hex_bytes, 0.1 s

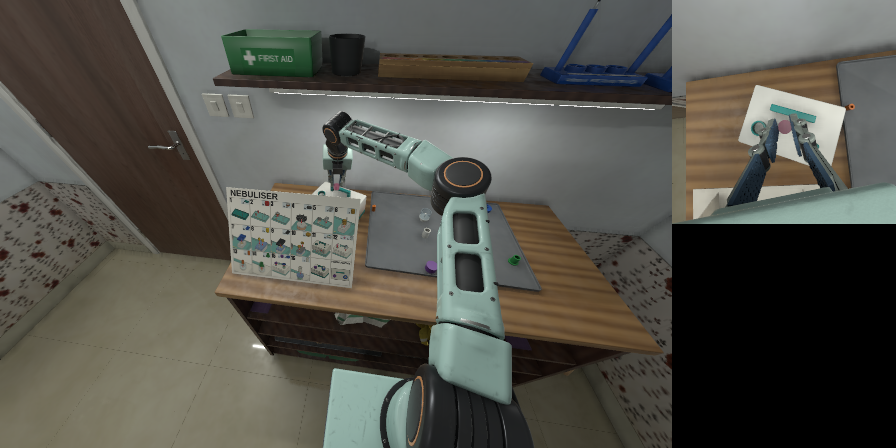R 2 516 730, -2 91 41, 100 1 1, 21. Base. Camera 690, 0 72 69, 100 0 0

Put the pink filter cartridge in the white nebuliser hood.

800800800800800800FFC800898800
